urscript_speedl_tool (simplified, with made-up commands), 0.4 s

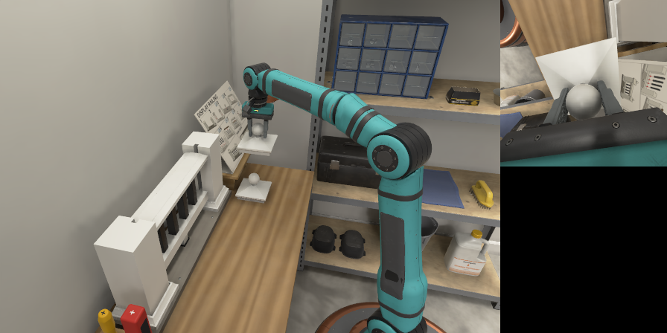R 22 591 1141, 0 100 1, -97 0 26, 47. Base. Camera 1637, -1 54 84, 100 1 0

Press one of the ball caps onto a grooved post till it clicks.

speedl(in_tool([0.137, 0.116, -0.137, 0.00, 0.00, 0.00]), a=5)
rq_move(170)
set_base([0.000, 0.000, 0.000])
